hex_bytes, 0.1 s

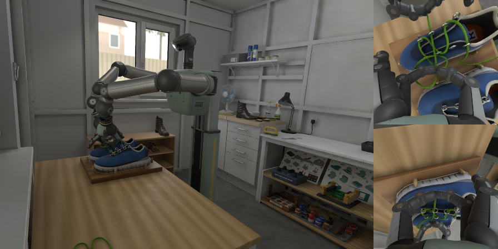R -431 331 1236, 37 92 -8, 80 -28 52, 0, tips 0 -8 130, 23 78 145, 0 5 132, -23 77 145. L -388 321 1122, -8 87 48, 99 2 14, 0, tips 0 8 129, 23 -94 136, 0 -5 132, -23 -93 136. Base. Camera 1216, 1 17 99, 100 -5 0

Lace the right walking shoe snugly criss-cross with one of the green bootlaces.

8A58127F288281C7C8FF7800800800800800800800800800800800800800800800800800800FEE8008008008008008008008008008007F67F2800800800
